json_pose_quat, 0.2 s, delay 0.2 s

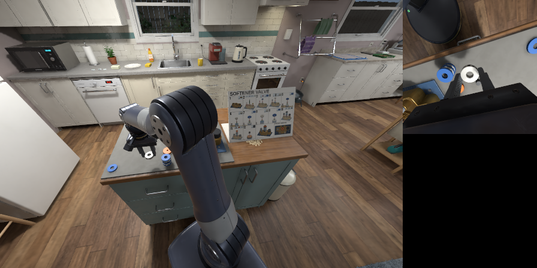R 495 108 1001, 0 -1 -100, 40 92 -1, 40. Base. Camera 12 111 1499, 63 -39 -67, -52 -85 0
{"arm": {"position": [0.495, 0.108, 1.001], "rotation": [0.001, 0.202, 0.979, -0.005], "gripper": 0.040}, "base": [0.000, 0.000, 0.000]}

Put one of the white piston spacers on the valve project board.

{"arm": {"position": [0.495, 0.115, 0.938], "rotation": [0.001, 0.202, 0.979, 0.000], "gripper": 0.030}}
